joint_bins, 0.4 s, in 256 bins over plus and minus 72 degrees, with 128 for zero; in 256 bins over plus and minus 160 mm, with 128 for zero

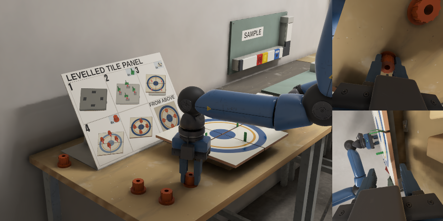R joints 18 7 56 72 -101 -31, 403 -103 70, -1 98 -18, 0 -18 -98, 52. L joints 15 -1 90 0 -89 99, 416 305 19, 0 0 -100, 92 40 0, 27. Torso joints 835. Base. Camera -206 1079 579, 64 -69 -34, -74 -68 0

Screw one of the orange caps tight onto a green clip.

128 128 128 128 128 128 142 127 128 131 128 125 129 0 128 128 128 128
